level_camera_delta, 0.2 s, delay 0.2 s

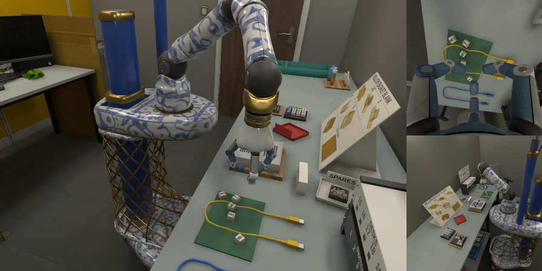R 127 400 533, 0 100 1, 82 1 -57, 34, tips 0 -25 133, 22 13 133, -22 12 133. Base. Camera 521, 1 48 88, 100 -2 0

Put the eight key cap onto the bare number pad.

R475566405499500499499t500500499i500500500m500500500 B500500500
